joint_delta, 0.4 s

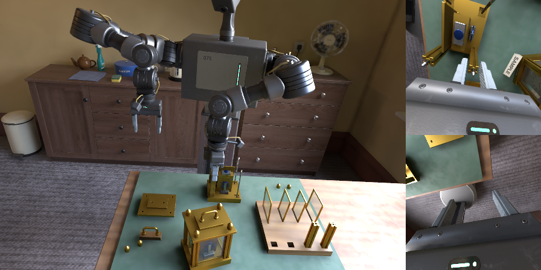R joints 117 36 -113 135 -70 11 -6, 400 -239 238, 0 0 -100, 20 -98 0, 80. L joints 102 4 -116 100 -64 7 107, 481 52 136, 0 1 -100, 98 21 0, 27. Torso joints 752. Base. Camera 1280 122 765, -86 -13 -50, -19 98 7

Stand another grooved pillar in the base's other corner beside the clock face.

R499498500498500499501500 L585561517531477576467509 B500500500
